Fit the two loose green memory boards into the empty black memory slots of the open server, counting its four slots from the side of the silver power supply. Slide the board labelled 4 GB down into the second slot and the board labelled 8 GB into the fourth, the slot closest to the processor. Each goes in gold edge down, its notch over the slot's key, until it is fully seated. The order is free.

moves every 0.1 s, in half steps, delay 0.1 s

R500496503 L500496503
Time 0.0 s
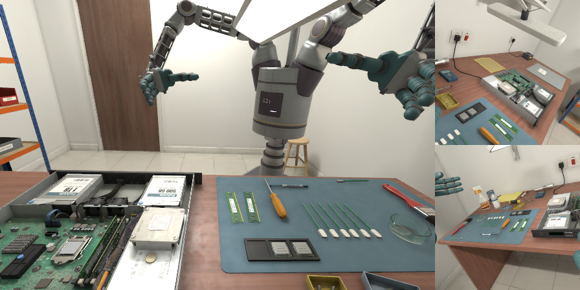C522 R448521478553507415419533452202t500381732i537616735m500616735r463616735e450423594 L600503381417507444446462575202t500620732i537383734m500383734r463383734e685387445

R500500503 L502500501
R500510503e500518497 L502510501e500516497
R502526501e500534497 L502524501e498530499
R502538501e500548497 L500536503e498544499
R502546501e497556498 L500544503e499552494
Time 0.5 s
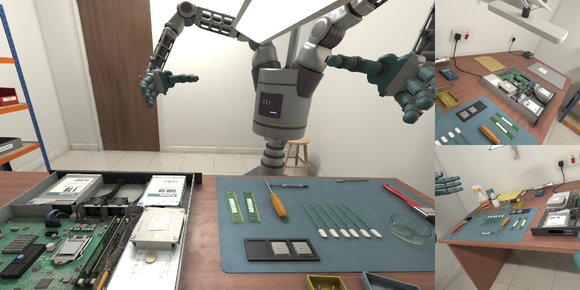C522 R448525478553507415419533452202t500381732i537616735m500616735r463616735e450428594 L600507380417507444446462575202t500620732i537383734m500383734r463383734e685392445

R500552503e495560496 L500552503e500558490
R500548503e498556496 L503548502e499554492
R500542503e500550497 L502542501e498548496
R500536503e500546497 L500538503e498544499
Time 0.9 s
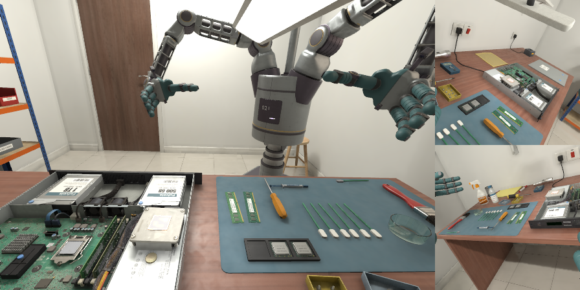C522 R448536478553507415419533452202t500381732i537616735m500616735r463616735e449439594 L600518380417507444446462575202t500620732i537383734m500383734r463383734e686403444

R502538504e500546497 L500538503e498546499
R502540501e500548497 L500538503e498546499
R502544501e500552497 L502542501e498548496
R502542501e500550497 L500542503e498546496
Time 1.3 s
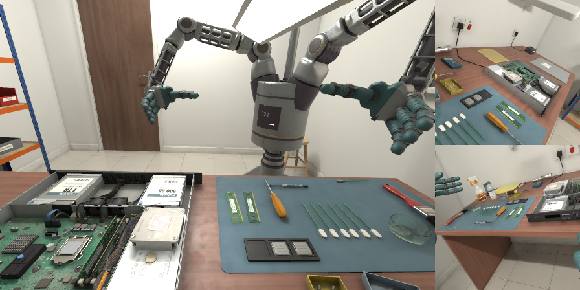C522 R448545478553507415419533452202t500381732i537616735m500616735r463616735e449448594 L600527381417507444446462575202t500620732i537383734m500383734r463383734e686412444

R500540503e500548497 L500540503e498546496
R500536503e500546497 L500538503e498544499
R500538503e500546497 L502538501e498546499
R502538501e500546497 L502538501e498544499
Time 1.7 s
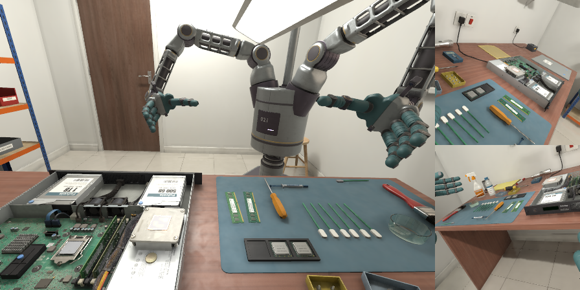C522 R448554478553507415419533452202t500381732i537616735m500616735r463616735e449457594 L600536381417507444446462575202t500620732i537383734m500383734r463383734e686421444

R502530501e501540498 L502530501e498536503
R502518501e501530498 L500518503e496524505
hold
hold
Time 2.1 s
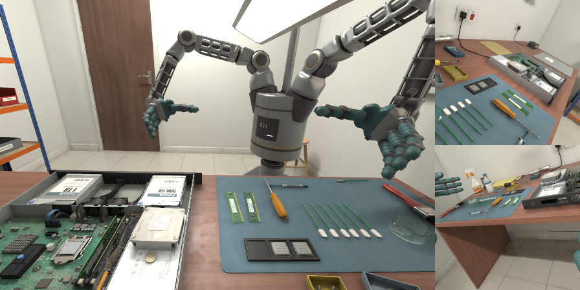C522 R448560478553507415419533452202t500381732i537616735m500616735r463616735e450462594 L600542381417507444446462575202t500620732i537383734m500383734r463383734e685426445

hold
hold
hold
Ri500502499r500502499
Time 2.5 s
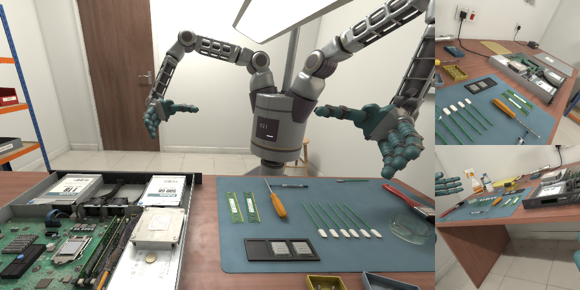C522 R448560478553507415419533452202t500381732i537616735m500616735r463616735e450462594 L600542381417507444446462575202t500620732i537383734m500383734r463383734e685426445

R500498503i500511496r500511496
Ri500527487r500527487
Ri500539478r500539478
Ri500527483r500527483
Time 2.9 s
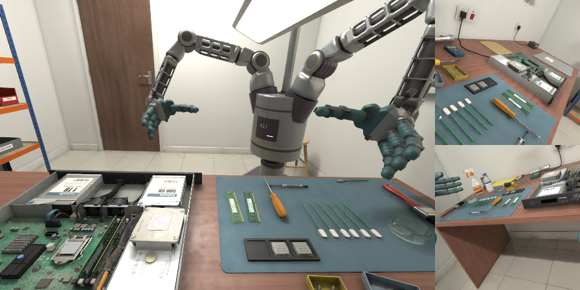C522 R448560478553507415419533452202t500381732i537642723m500616735r463642723e450462594 L600542381417507444446462575202t500620732i537383734m500383734r463383734e685426445

Ri500520486r500520486
Ri500512491r500512491
hold
hold
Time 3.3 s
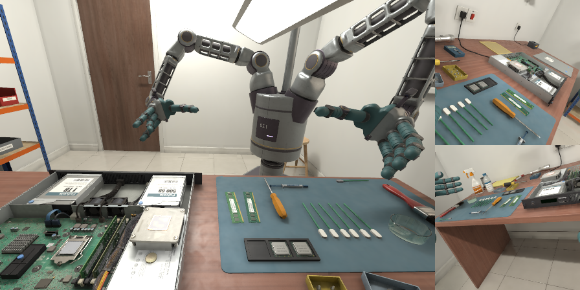C522 R448560478552507415419533452202t500380732i537663708m500616735r463663708e450462594 L600542381417507444446462575202t500620732i537383734m500383734r463383734e685426445

R496492479506502505500t500504500m500496500
R492488455513506510500t500509500m500491500
R489482430520506516500t500512500m500489500
R485482419525508520500t500510500m500489500 L502498501
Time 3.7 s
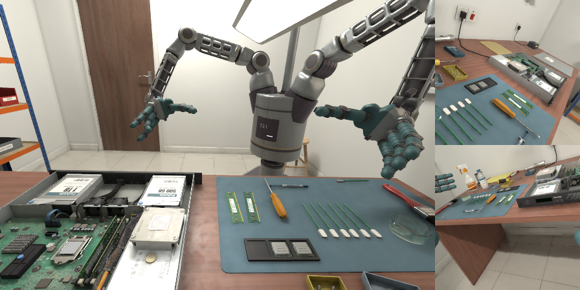C522 R447559472550513414416532456194t500387732i537662709m500609735r463662709e451458592 L600542381417507444446462575202t500620732i537383734m500383734r463383734e685426445

R482478412527510521500t500508499m500489499
R482478412528512522500t500506499m500489499
R482478412528512522500t500506500m500489500
R484478411528512522500t500507500m500488500
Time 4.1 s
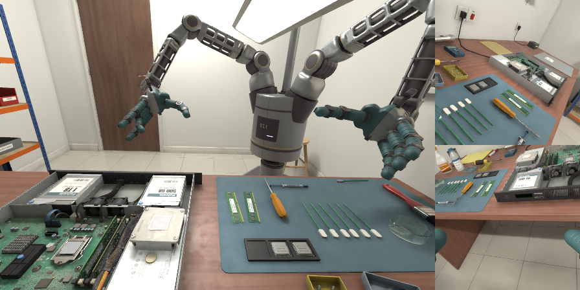C522 R442556451540538417409527468167t500398732i537662709m500593734r463662709e459440578 L600542381417507444446462575202t500620732i537383734m500383734r463383734e685426445

R484480411528512522500t500508500m500487500
R483480408527512524500t500509500m500488500
R483482408527512524500t500508500m500488500
R483484408527512524500t500508500m500488500
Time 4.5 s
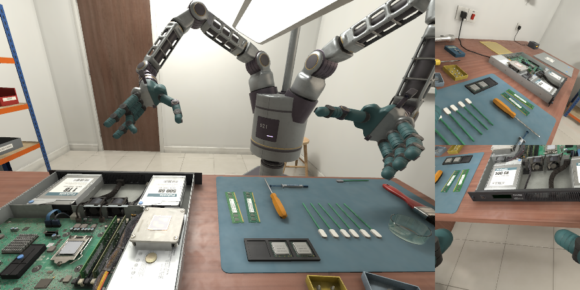C522 R439554432528558424404519479143t500407732i537662709m500578734r463662709e469430563 L600542381417507444446462575202t500620732i537383734m500383734r463383734e685426445

R485488409525512523500t500509500m500488500
R486490408525512523500t500510500m500488500
R487496406525512523500t500510500m500488500e586498374
R490500406525512523500t500510500m500488500
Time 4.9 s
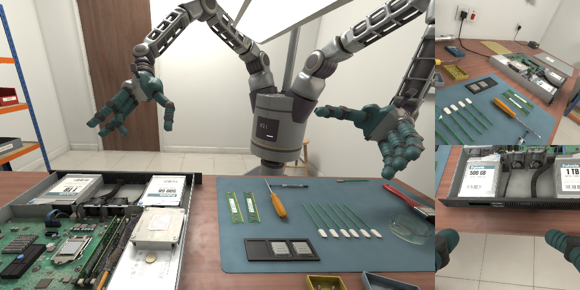C522 R435554413515574435401510488118t500417732i537662709m500564734r463662709e484427541 L600542381417507444446462575202t500620732i537383734m500383734r463383734e685426445

R492510407525510523500t500511500m500488500
R493516408523510523500t500511500m500488500
R500528413518510522500t500510500m500488500
R503538418515510520500t500510500m500488500
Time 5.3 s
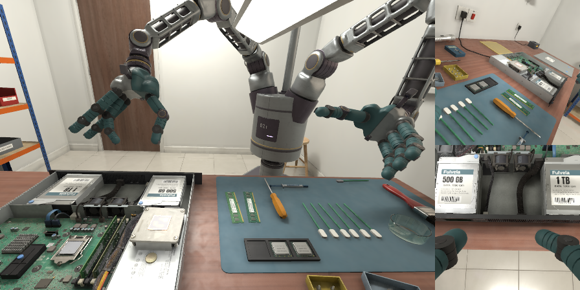C522 R434558395502585448400499495092t500429732i537662709m500549735r463662709e500438517 L600542380417507444446462575202t500620732i537383734m500383734r463383734e685425445

R504544430514508518500t500511500m500488500
R503540441512506514500t500512500m500488500
R503532454507504511500t500512500m500488500
R503522467503504510500t500512500m500488500
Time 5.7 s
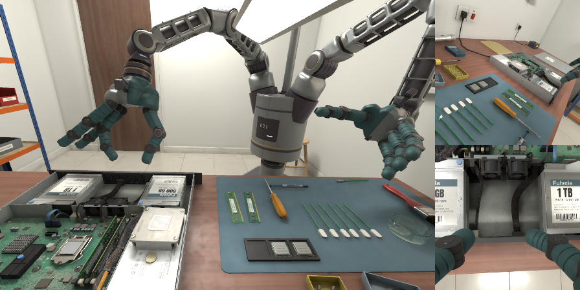C522 R434566384494590457400492498068t500440732i537662709m500537735r463662709e506451505 L600542380417507444446462575202t500620732i537383734m500383734r463383734e685425445

R502512484499502507500t500512500m500488500
Rt500513500m500489500
R496496505t500513500m500495500
Rt500513500m500496500
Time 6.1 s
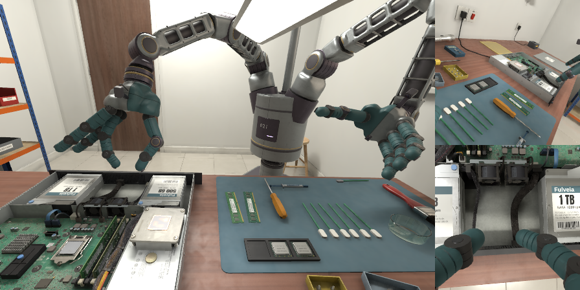C522 R434569380490590458401489499038t500456732i537662709m500522735r463662709e509458501 L600542381417507444446462575202t500620732i537383734m500383734r463383734e685425445

Rt500513500
R500496503500500500500t500513500
Rt500513500 L500496503
R502500504t500504498i500502498m500493497r500502498
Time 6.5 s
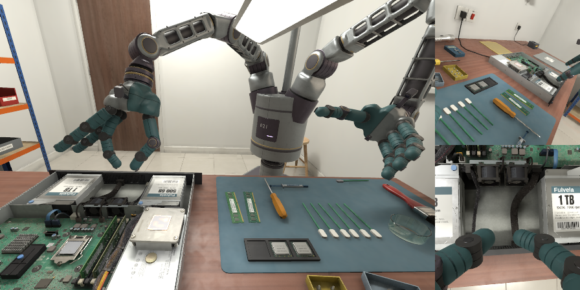C522 R434569380490590458401489499021t500471732i537662709m500520735r463662709e509458501 L600542381417507444446462575202t500620732i537383734m500383734r463383734e685426445

R508508503500500503500t500502500i500503497m500499500r500503497
R510516500502500504500t500502499
R508524499t500510497i500500499m500490496r500500499
R503530502503500500500t500501500i500503497m500502500r500503497
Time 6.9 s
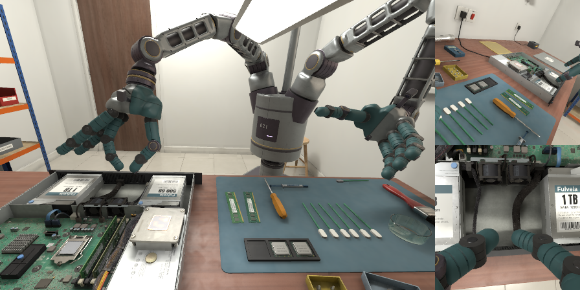C522 R435572379489590459401487499013t500475731i537660711m500517734r463660711e511459500 L600542381417507444446462575202t500620732i537383734m500383734r463383734e685426445

R500532503503500500500t500501500m500500499
R500526503t500499502i500504496m500507503r500504496
R503522502502500501500i500504496r500504496
R501518506i500506494r500506494
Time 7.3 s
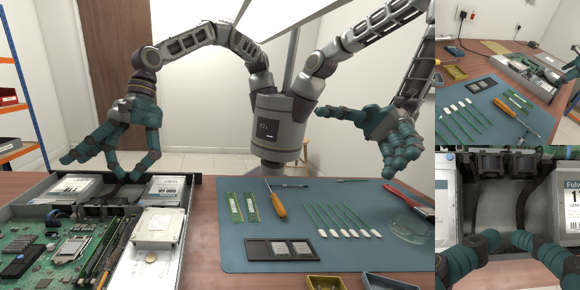C522 R436579379489591460401487499014t500476732i537656714m500519734r463656714e510465499 L600542381417507444446462575202t500620732i537383734m500383734r463383734e685426445

R499510507i500510491r500510491
R499504512m500501500
R499498514i500506494r500506494
R501496518i500505495r500505495
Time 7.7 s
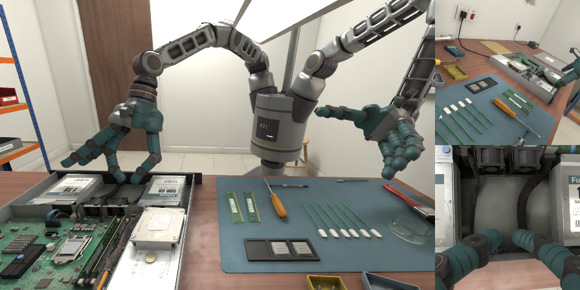C522 R435581380488591460401487499015t500477732i537661709m500520735r463661709e510464499 L600542381417507444446462575202t500620732i537383734m500383734r463383734e685426445

R503498525
R507500533503500500500
R513500548506500499500i500506494r500506494
R516500564508498499500t500499500
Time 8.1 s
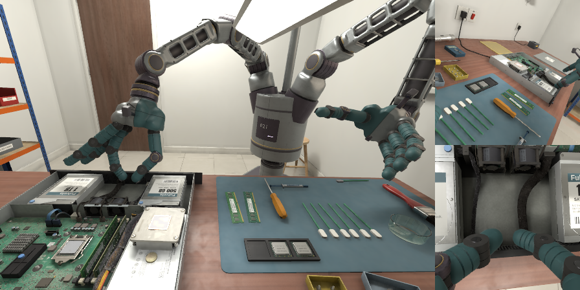C522 R437581382487591460401487501013t500479732i537660710m500520735r463660710e512458499 L600542380417507444446462575202t500620732i537383734m500383734r463383734e685426445

R518502578 L501492506
R516506589510496500500t500497500i500506494r500506494e513454510
R514506582508496499500e511462509 L499494504
R516506574510496497500e509472507
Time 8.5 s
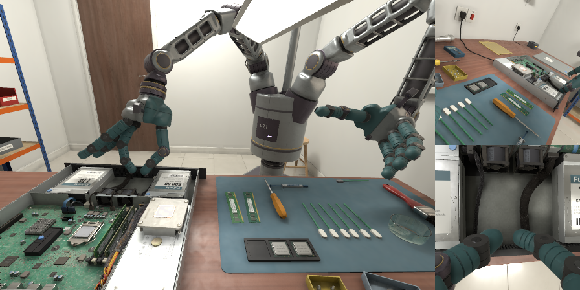C522 R440580395487592463401486501014t500478732i537660710m500520735r463660710e516446502 L600542381417507445446462575202t500620732i537383734m500383734r463383734e685425446

R516506566511496499500t500497500e507476508
R517504562e508478506
R514504557508496499500e506484505
R510504551508496499500
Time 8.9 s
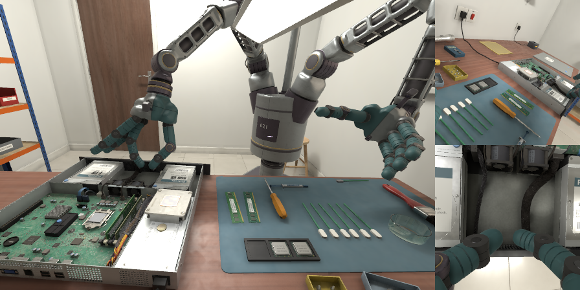C522 R443580404487593466401486500014t500478731i537660710m500520735r463660710e518439505 L600542380417507444446462575202t500620732i537383734m500383734r463383734e685426445

R508504542t500497501
R505504532t500497501 L499496504
hold
hold
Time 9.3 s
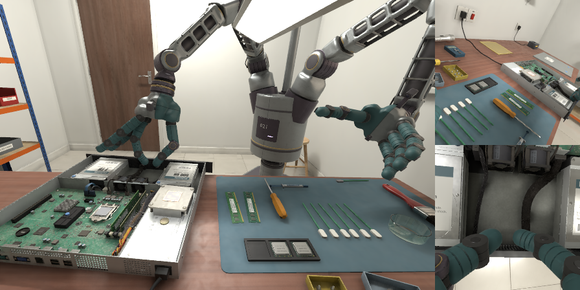C522 R444580407487594467401486500014t500477731i537660710m500520735r463660710e519437505 L600542380417507444446462575202t500620732i537383734m500383734r463383734e685426445

hold
hold
Rt500497502
hold
R499504517
